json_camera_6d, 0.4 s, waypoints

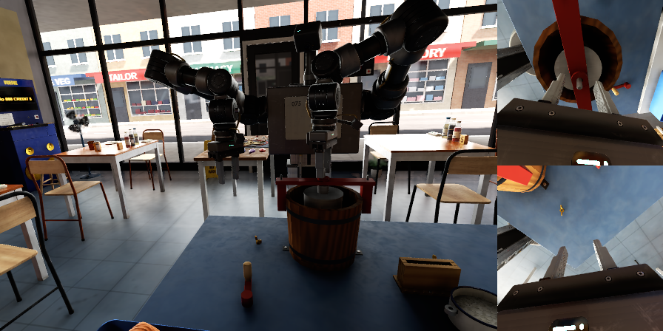R -63 39 801, 6 97 24, -69 21 -69, 50. L 217 16 729, 5 97 22, -54 21 -82, 54. Base. Camera 482, -5 -96 -26
{"right": {"position": [-0.063, 0.039, 0.801], "rotation": [0.724, 0.124, -0.679, -0.688, 0.211, -0.695], "gripper": 0.050}, "left": {"position": [0.217, 0.016, 0.729], "rotation": [0.840, 0.076, -0.537, -0.540, 0.211, -0.815], "gripper": 0.054}, "base": [0.000, 0.000, 0.000]}

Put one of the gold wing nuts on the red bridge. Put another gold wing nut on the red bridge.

{"right": {"position": [0.009, 0.061, 0.806], "rotation": [0.243, 0.089, -0.966, -0.968, 0.081, -0.236], "gripper": 0.046}, "left": {"position": [0.276, -0.038, 0.721], "rotation": [0.995, -0.034, -0.096, -0.085, 0.231, -0.969], "gripper": 0.033}, "base": [0.000, 0.000, 0.000]}
